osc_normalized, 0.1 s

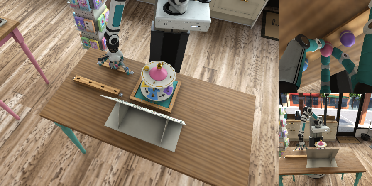R 313 -349 35, -1 1 -100, -96 27 1, 20, tips 0 -16 146, 104 -34 137, 11 16 146, -11 15 146, -105 -34 137. Base. Camera 1189 -73 1061, -55 -7 -83, -13 99 -1

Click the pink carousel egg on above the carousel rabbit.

[0.000, 0.000, 0.000, 0.000, 0.000, 0.000, 0.93, 0.000, 0.000, 0.000, -0.008, 0.001, 0.006, 0.000, 0.000, 0.000, 0.000, 0.000, 0.000, 0.000, 0.000, 0.000, 0.000, 0.000, 0.000]
